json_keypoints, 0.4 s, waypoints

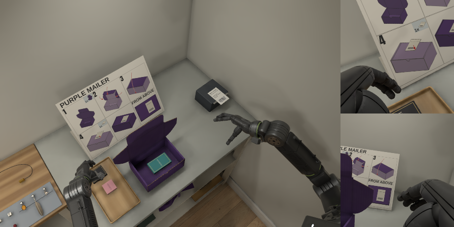R 533 -201 221, 26 59 -77, 96 -7 28, 81, tips 13 -10 103, 18 89 104, 3 90 105, -11 90 102, -24 88 86. L 689 281 73, 6 -42 -90, -99 -12 -1, 60, tips 12 -3 105, 19 -76 106, 6 -75 106, -8 -34 55, -18 -33 50. Base. Camera 202 247 1101, 47 -30 -83, -50 -86 2
{"right": {"points": [501.7, -270.9, 313.1, 485.2, -197.1, 207.2, 581.6, -204.1, 235.1], "thumb": [12.5, -10.4, 103.3], "index": [17.7, 89.1, 104.2], "middle": [3.3, 89.7, 105.3], "ring": [-10.5, 90.0, 102.2], "little": [-23.7, 87.9, 85.7]}, "left": {"points": [681.2, 331.5, 181.0, 649.1, 276.1, 72.0, 728.0, 285.5, 73.0], "thumb": [12.5, -3.4, 104.7], "index": [19.4, -75.6, 105.6], "middle": [5.6, -75.3, 105.5], "ring": [-8.2, -33.6, 55.3], "little": [-17.8, -32.5, 49.9]}, "base": [0.0, 0.0, 0.000]}

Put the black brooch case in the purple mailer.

{"right": {"points": [500.8, -271.2, 313.5, 484.1, -197.4, 207.7, 580.5, -204.3, 235.4], "thumb": [12.5, -10.3, 103.3], "index": [17.8, 89.0, 104.3], "middle": [3.3, 89.6, 105.3], "ring": [-10.6, 89.9, 102.2]}, "left": {"points": [690.9, 332.3, 126.2, 659.2, 277.2, 17.0, 737.4, 289.9, 16.7], "thumb": [12.6, -3.0, 104.7], "index": [20.4, -75.6, 105.6], "middle": [5.7, -74.9, 105.1], "ring": [-8.6, -33.7, 56.0], "little": [-17.6, -32.5, 50.0]}, "base": [0.1, -0.2, 0.000]}
